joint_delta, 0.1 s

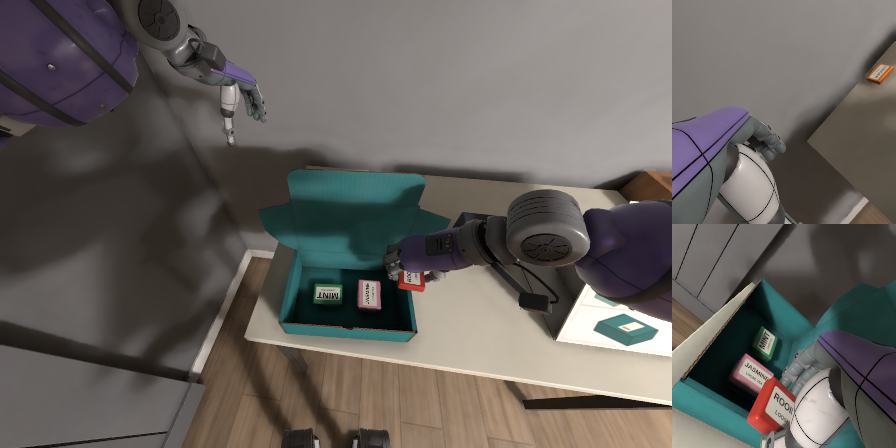R joints 82 72 -73 135 75 -49 -23, 371 -147 120, 18 -5 -98, 18 98 -2, 45, tips 15 16 124, 21 76 125, 4 76 125, -12 75 121. L joints 114 45 -71 92 68 -74 22, 621 185 295, 6 10 -99, -93 37 -2, 86, tips 14 4 125, 21 -98 126, 4 -97 125, -12 -98 121. Torso joints 423. Base. Head 0 50. Camera 167 0 520, 64 0 -77, 0 -100 0

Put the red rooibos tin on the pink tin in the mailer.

R487394488511399467565486t500518497i500490498m500495499r500497500 L500500500500500500500499i500500500m500500500r500500500 B500500500
